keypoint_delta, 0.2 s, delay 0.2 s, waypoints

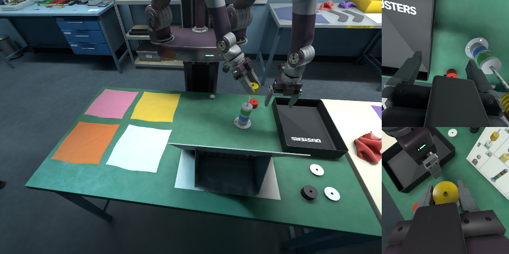R 256 466 618, 56 70 -45, -62 0 -79, 48. L 376 534 587, 0 100 0, -99 0 14, 94. Base. Camera 1503, -3 76 65, 100 4 0

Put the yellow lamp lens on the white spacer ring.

R500530500494500492506500508 L500500500501499499501499499 B501500500
